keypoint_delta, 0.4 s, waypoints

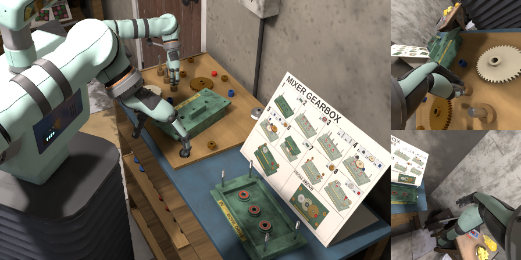R -63 536 591, 0 100 0, 93 0 -37, 81, tips 13 -10 103, 18 89 104, 3 90 105. L -84 960 1393, 0 100 0, -31 0 95, 5, tips 13 -29 105, 21 -45 106, 6 -47 106. Base. Camera 1848, 0 65 76, 100 0 0

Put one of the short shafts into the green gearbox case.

R500500500500500500500499500 L501462498502500495499500504t500494498i499506499m500502498
